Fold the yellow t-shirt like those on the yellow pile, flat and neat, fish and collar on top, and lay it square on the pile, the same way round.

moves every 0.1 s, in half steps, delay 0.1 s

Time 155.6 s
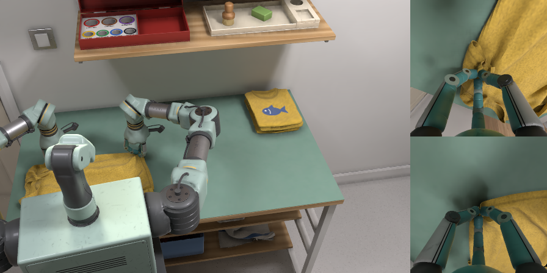C545 R437795527499600506465505406001t500494647i506507647m491505641e499725491 L363791514500600506594502465001t500506647i507495647m492494647e328727450

R504464489511500502500 L490444492511500502500
R506464487511500502500 L488442490510500500500
R506466487511500502500 L490444490508500501500
R506468489511500502500 L488446490508500501500
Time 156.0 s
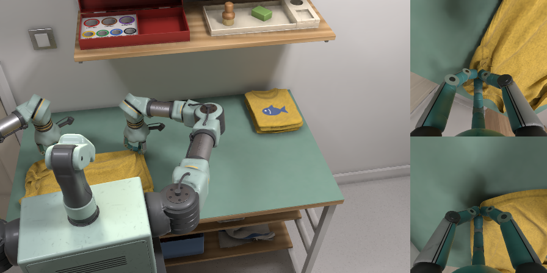C545 R437790526497599512465511407001t500494647i506507647m491505641e503722491 L361782513499599512594506465001t500506647i507494647m492494647e324722448

R506470489510500500500t500526482 L490452490506500501500
R506474489510500500500 L490456490506500501500
R506478489508500501500 L492462491504500501500
R506482491506500501500 L493468493504500501500
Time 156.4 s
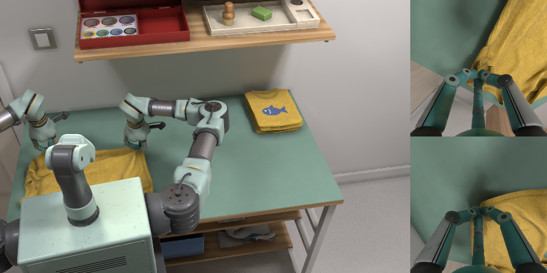C545 R438785524497598518465516408001t500494647i505507647m490505641e506719490 L360774512498599516594507466001t500506647i507494647m492494647e320717445

hold
L497490496
hold
hold
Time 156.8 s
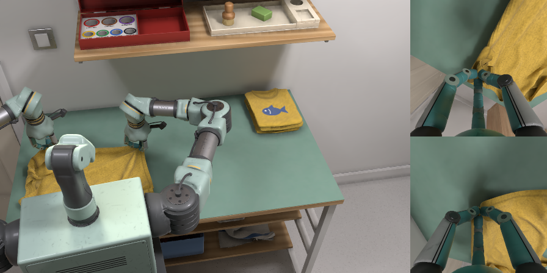C545 R439784523497598520465518408001t500494647i505507647m490505641e507718490 L359771512498599517594508466001t500506647i507494647m492494647e319715444

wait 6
R501492494502500500500 L501490494502500500500
R503486491 L503482491
R504480489504500501500 L502474489
R506478487 L502470487502500502500e498496498
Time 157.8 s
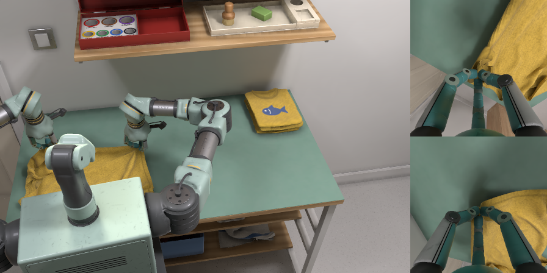C545 R439783523497598521465518408001t500494647i505507647m490505641e508718490 L359770511498598518594508466001t500506647i507494647m492494647e318715444

R505476485504500501500 L501468486e495494495
R507474484504500501500 L503466485504500501500
R507470482504500501500 L503462483
R509468480504500501500 L503458481504500501500
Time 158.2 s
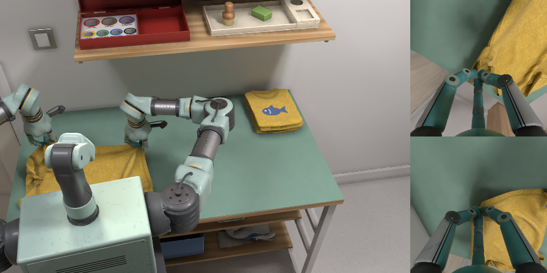C545 R440779521496597523465520409001t500494647i505507647m490505641e510716489 L359764509497598519594510466001t500506647i507494647m492494647e317713443

R508464478506500501500 L504454479
R510464476 L504450479504500501500
R510462476506500499500 L506450477504500499500
R512458474506500501500 L506446475504500501500
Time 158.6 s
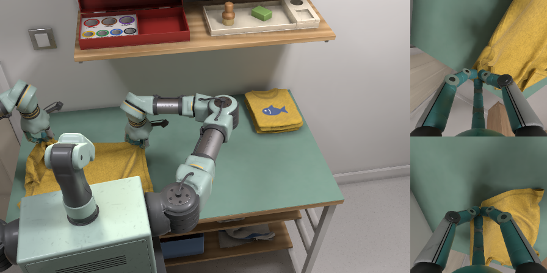C545 R441773517495596526465523409001t500494647i505507647m490505641e513712488 L360757506496598522593511466001t500506647i507494647m492494647e316708441

R513456471 L505444473504500501500
R513454471504500501500 L507440470504500501500
R515452469504500501500 L507440468504500501500
R514450467506500501500 L508438468506500501500
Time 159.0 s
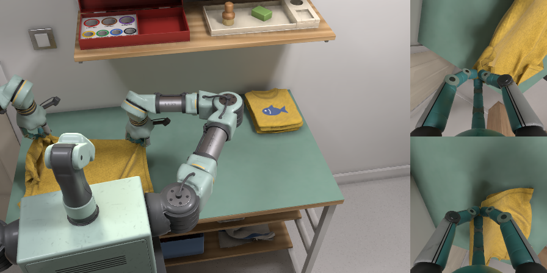C545 R443766513495595529465526410001t500494647i505507647m490505641e516708487 L361748502496597524593512467001t500506647i507494647m492494647e314703439

R516448467506500501500 L508438466
R516448465506500499500 L508436464504500499500
R516446465504500499500 L508434464504500501500
R516444463504500499500i468477471 L509432462506500501500
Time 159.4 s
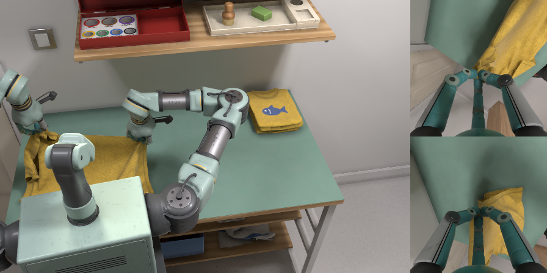C545 R446758508494594533464529411001t500494647i505507647m490505641e519703485 L362737496496596527593513467001t500506647i507494647m492494647e313696436

R518442462504500501500 L509432462
R519442460504500501500 L511430459504500501500
R520440462504500501500 L511430459504500501500e503464485
R519440460 L511430457506500501500
